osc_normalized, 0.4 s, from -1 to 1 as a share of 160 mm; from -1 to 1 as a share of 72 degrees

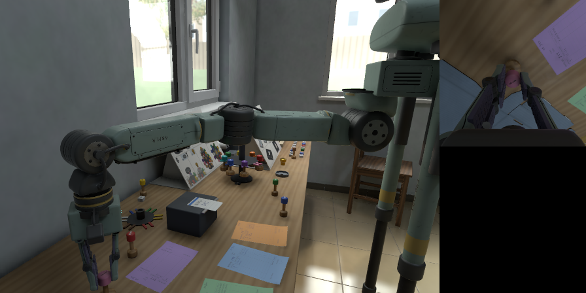R 720 476 66, -1 0 -100, -75 -66 1, 23. Base. Camera 364 825 436, 31 -92 -25, -95 -32 0

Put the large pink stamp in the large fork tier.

[0.000, 0.000, 0.109, 0.000, 0.000, 0.000, 1.00, 0.000, 0.000, 0.000]
